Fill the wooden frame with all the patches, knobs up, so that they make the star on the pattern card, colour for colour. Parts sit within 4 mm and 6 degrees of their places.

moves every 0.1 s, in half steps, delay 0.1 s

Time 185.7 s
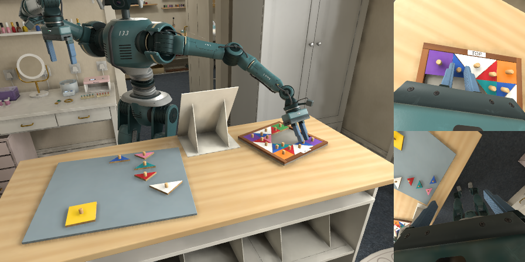C527 R371554512501600500414501550110e322512568 L609646506527582449413498451023e539564569

L501500502
hold
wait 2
L500478500
L497460495
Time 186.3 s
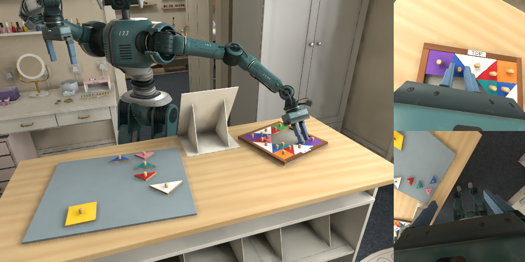C527 R371554512501600500414501550110e322512568 L609646507527581448413498451023e539564569

L488466472503502501500
L475484446505506502500
L463494418507508505500
L455494404509508504500
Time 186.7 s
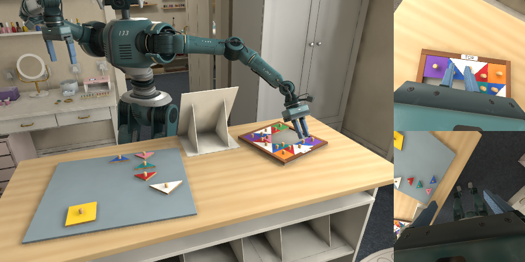C527 R371554512501600500414501550110e322512568 L607640501525583450412498453023e540557567

L452492397509508504500
L448492398511506503500e491490421
L447492401509502504500e486488420
L446492402509498504500e480486416
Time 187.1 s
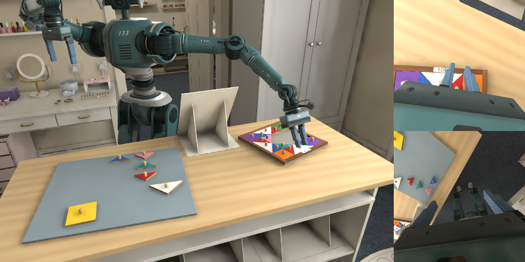C527 R371554512501600500414501550110e322512568 L597638481520587454409498458023e539554552

L440492405509494504500
L436492409509490504500
L430494415509484504500
L426496421506480504500
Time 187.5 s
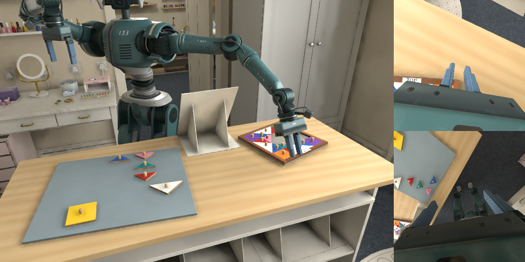C527 R371554512501600500414501550110e322512568 L585636461518590461411498454023e534551535

L417498426506474504500
L414498432507468505500
L408498439505464506500
L403498446505462506500
